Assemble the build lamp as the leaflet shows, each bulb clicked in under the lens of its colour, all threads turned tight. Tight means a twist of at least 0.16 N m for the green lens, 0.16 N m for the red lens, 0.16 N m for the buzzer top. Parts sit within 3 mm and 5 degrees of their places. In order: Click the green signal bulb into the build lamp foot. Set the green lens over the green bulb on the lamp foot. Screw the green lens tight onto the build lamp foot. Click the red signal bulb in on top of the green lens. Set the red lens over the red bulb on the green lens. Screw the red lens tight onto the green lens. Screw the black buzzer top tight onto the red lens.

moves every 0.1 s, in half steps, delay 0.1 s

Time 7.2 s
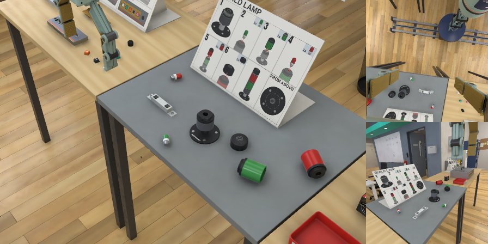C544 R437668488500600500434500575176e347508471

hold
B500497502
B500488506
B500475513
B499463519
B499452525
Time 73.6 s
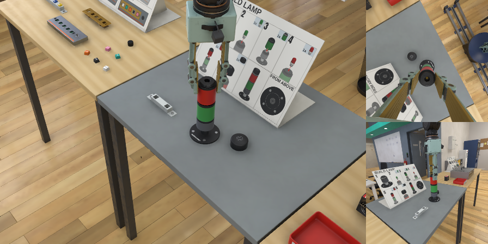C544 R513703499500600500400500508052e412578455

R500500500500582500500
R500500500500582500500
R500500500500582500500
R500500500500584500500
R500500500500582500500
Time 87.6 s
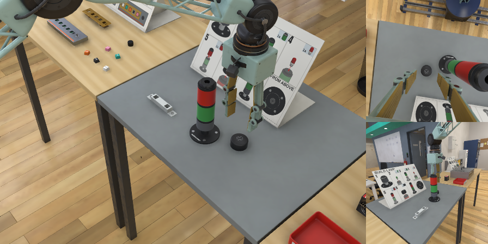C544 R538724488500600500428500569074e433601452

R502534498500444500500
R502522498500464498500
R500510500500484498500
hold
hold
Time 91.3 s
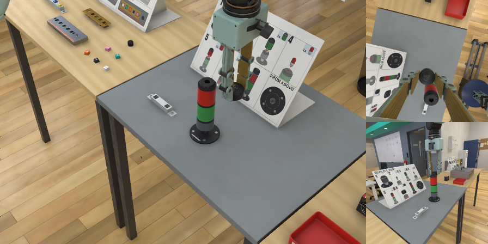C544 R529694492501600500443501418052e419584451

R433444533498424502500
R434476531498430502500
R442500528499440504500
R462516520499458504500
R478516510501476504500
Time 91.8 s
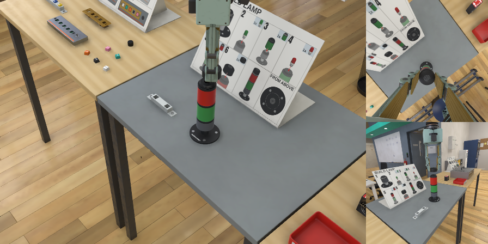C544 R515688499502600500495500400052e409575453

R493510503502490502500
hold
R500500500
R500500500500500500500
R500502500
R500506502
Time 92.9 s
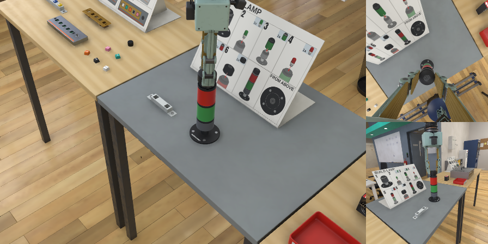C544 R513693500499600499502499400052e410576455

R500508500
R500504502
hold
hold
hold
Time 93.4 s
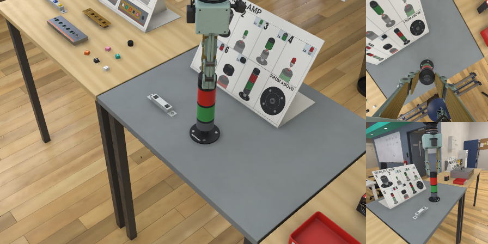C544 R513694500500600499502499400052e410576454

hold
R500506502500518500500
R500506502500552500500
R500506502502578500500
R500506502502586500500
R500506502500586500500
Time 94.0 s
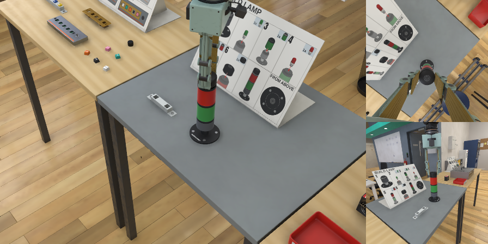C544 R513694499500600500457500410052e410576454

R500506502500586500500
R500506502500588498500
R500506502502588498500
R499506504500586498500
R500506502502586498500
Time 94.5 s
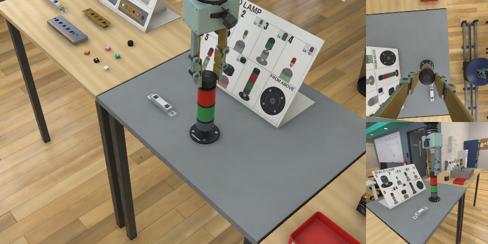C544 R513695499500600500406500466052e410576454

R499506504500588498500
R502506502502588498500
R501506504500586498500
R502506502500586498500
R501506504500586498500
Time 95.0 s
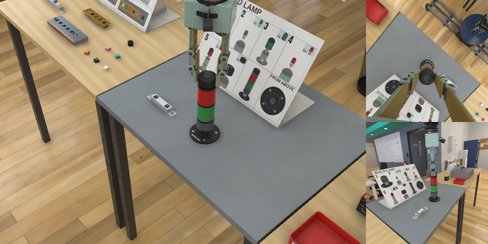C544 R513695499500600500409500542052e410576454

R502506502500586498500
R501506504500588498500
R502506502500588498500
R502506502500588498500
R502506502500586498500
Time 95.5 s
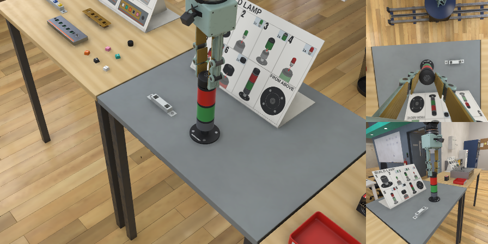C544 R513695499500600500465500594052e409576454

R502506502500586498500
R502506502500586500500
R502506502500588500500
R502506502500588500500
R502506502500588500500
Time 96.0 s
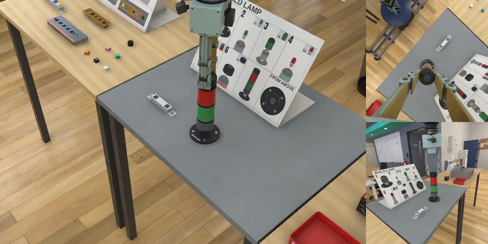C544 R513695500501600499541500591052e409576454

R502506502500586500500
R502506502500586500500
R502506502500586500500
R502506502500588500500
R500506502500586500500
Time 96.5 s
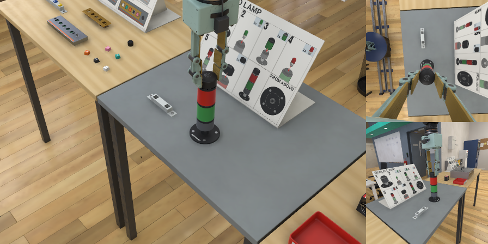C544 R513695500500600499593500536052e410576455

R500506502500586500500
R500506500500588500500
R500506500500588500500
R500506500500586500500
R500506502500586500500
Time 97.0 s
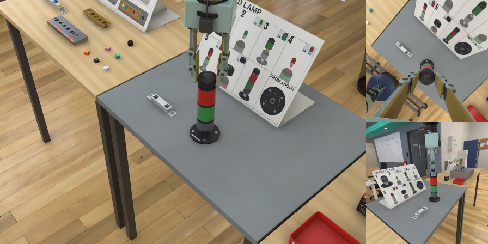C544 R513695500500600499595500468052e410576455

R500506502500588500500
R500506502500568500500
R500506502500534500500
hold
hold
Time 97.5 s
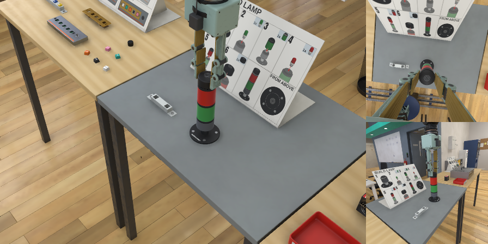C544 R513695500499600499564500424052e410577455

R500500500
hold
hold
hold
R500500500
hold
hold
hold
R500500500500500500513
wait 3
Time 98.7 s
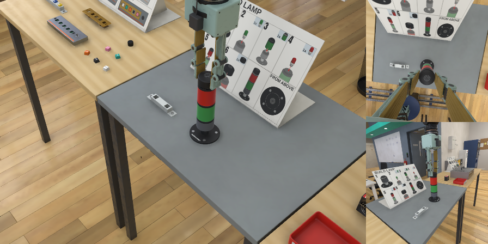C544 R513695500499600499564500424065e410577454

hold
R500502500500480500500
R500504502500448500500
R500504502500426500500
R500502500500418500500
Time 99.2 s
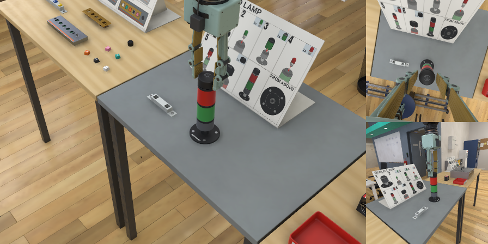C544 R513696500499600499581500441065e410577455

R500500500500418500500
R500498500500418500500
R500498500500418500500
R500500500500418500500
R500500500500418500500
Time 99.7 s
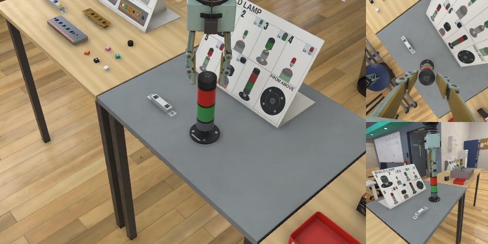C544 R513695500500600499599500512065e410576455

R500500500500418500500
R500498500500418500500
R500500500500420500500
R500500500500420500500
R500500500500418500500
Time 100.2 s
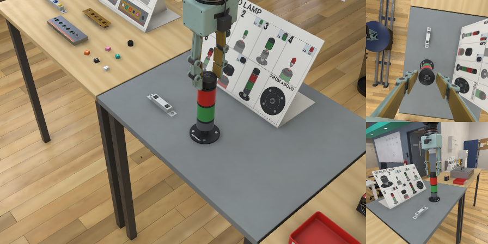C544 R513695500500600499571500571065e410576455

R500500500500418500500
R500500500500418502500
R500500500500418502500
R502500500500418500500
R500500500500420500500
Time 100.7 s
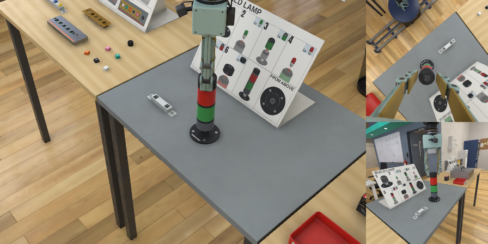C544 R513695500500600500497500600065e410576454

R500498500500420500500
R500500500500418500500
R500500500500418500500
R500498500500418500500
R500500500500418500500
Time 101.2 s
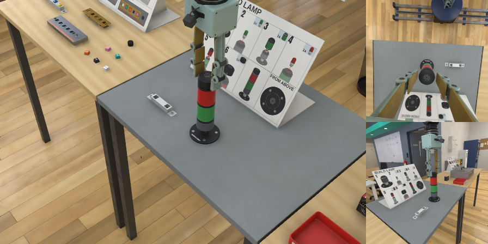C544 R513695500500600500430500571065e410576454

R500500500500418500500
R500500500500420500500
R500500500498420500500
R500500500498420500500
R500498500500438500500
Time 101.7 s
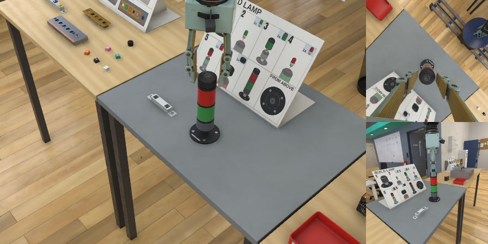C544 R513695500500600500400500506065e410576454

R500500500500470500500
hold
hold
R500500500500502500481
hold
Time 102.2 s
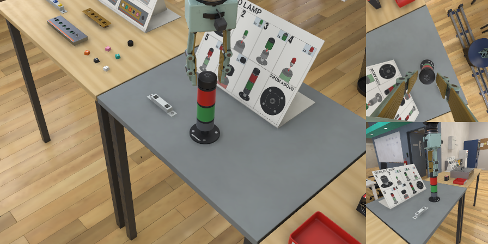C544 R513695500500600499401500485065e409576454

R500500500500500500500
hold
hold
hold
R500500500500500500492
R500500500500520500500
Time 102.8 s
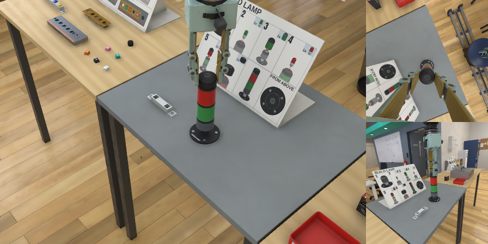C544 R513695500500600500401500485053e409576454

R500500500500552500500
R500502500500576500500
R500502500500582500500
R500502500500582500500
R500502500500582500500
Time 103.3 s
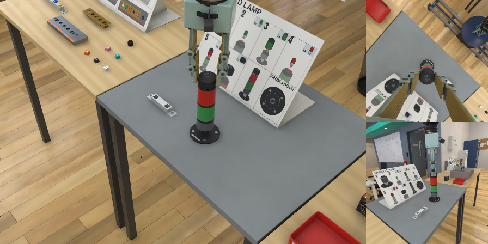C544 R513695500500600499408500538053e410576455

R500502500500582500500
R500502500500582500500
R500502500500582500500
R500502500500582500500
R500502500500582498500
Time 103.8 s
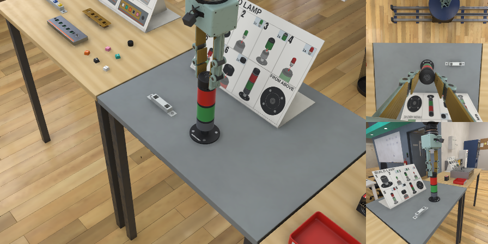C544 R513695500500600499451501587053e410576455

R498502500500582498500
R498502502500582500500
R500502502500582500500
R500502502500582500500
R500502502500580500500
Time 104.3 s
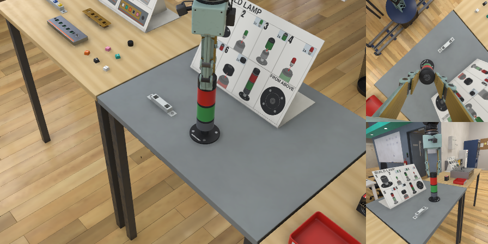C544 R513695499500600499531501595053e410576454

R500502502500582500500
R500502502500582500500
R500502502500582498500
R500502502500580500500
R500502502502582498500
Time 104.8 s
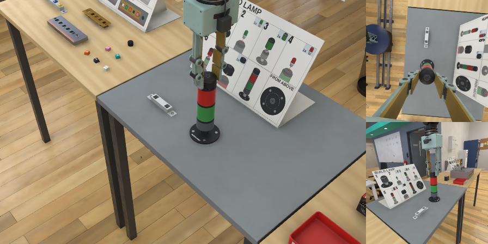C544 R513695499500600499587500549053e410576455

R499502504502582498500
R499502504500582498500
R501502504500582500500
R502502502502576498500
R502502502502568498500
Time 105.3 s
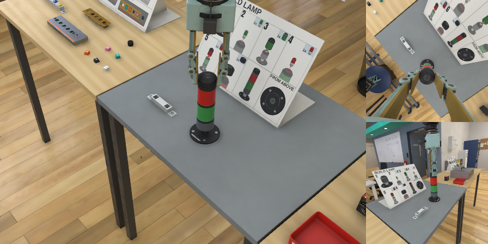C544 R513695499499600499597500477053e410577455

R501500504500562498500
R501500504500556498500
R501500504500548498500
R500500500500540498500
R498500500500534498500
